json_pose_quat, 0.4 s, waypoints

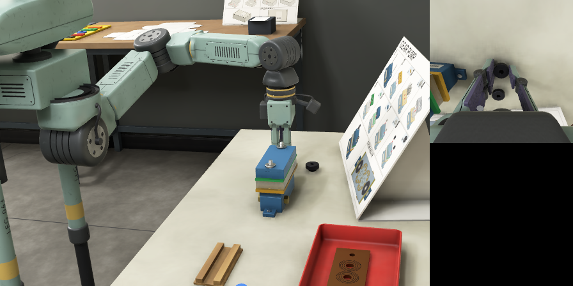R 627 219 884, 0 0 -100, -9 100 0, 28. Base. Camera 920 -1076 1406, -31 89 -34, 95 31 -7
{"arm": {"position": [0.627, 0.219, 0.884], "rotation": [0.002, -0.047, 0.999, -0.002], "gripper": 0.028}, "base": [0.000, 0.000, 0.000]}

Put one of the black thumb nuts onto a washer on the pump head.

{"arm": {"position": [0.629, 0.203, 0.995], "rotation": [-0.001, -0.188, 0.982, -0.002], "gripper": 0.020}}
